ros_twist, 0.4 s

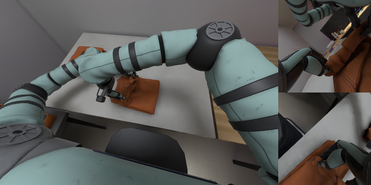R 318 151 861, 1 -65 -76, 6 76 -65, 2, tips 12 26 105, 18 40 105, 3 41 105. L 450 128 861, 1 -57 -82, 6 82 -57, 2, tips 13 -30 105, 18 -45 105, 4 -43 106. Base. Head 12 52. Camera 174 18 1268, 42 13 -90, 20 -98 -4

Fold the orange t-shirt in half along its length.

right_twist: {linear: {x: -0.001, y: 0.010, z: -0.027}, angular: {x: -0.04, y: -0.01, z: 0.00}}
right_gripper: {position: 0.000}
right_thumb: {thumb_x: 0.000, thumb_y: 0.000, thumb_z: 0.000}
right_index: {index_x: 0.000, index_y: 0.000, index_z: 0.000}
right_middle: {middle_x: 0.000, middle_y: 0.000, middle_z: 0.000}
left_twist: {linear: {x: 0.001, y: 0.009, z: -0.026}, angular: {x: -0.03, y: 0.00, z: 0.00}}
left_gripper: {position: 0.000}
left_thumb: {thumb_x: 0.000, thumb_y: 0.000, thumb_z: 0.000}
left_index: {index_x: 0.000, index_y: 0.000, index_z: 0.000}
left_middle: {middle_x: 0.000, middle_y: 0.000, middle_z: 0.000}
cmd_vel: {linear: {x: 0.000, y: 0.000}, angular: {z: 0.000}}
head: {pan: 0.00, tilt: 0.00}
